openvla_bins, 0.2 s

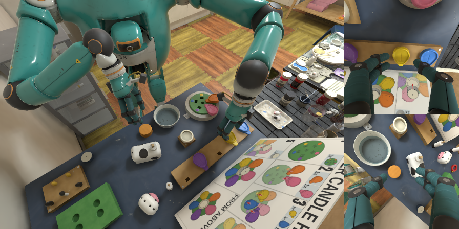R -112 -5 532, 32 75 58, -7 63 -77, 61, tips 0 -40 146, 12 38 147, -12 38 147. L 214 56 557, 8 66 75, 81 -48 34, 51, tips 0 34 145, 12 -34 147, -12 -33 147. Base. Camera 568, -4 -56 -83

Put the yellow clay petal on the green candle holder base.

128 128 128 128 128 128 123 128 128 128 128 128 128 128 128 128 129 134 134 148 123 132 104 128 128 128 128 128 128 128 128 128 128 128 128
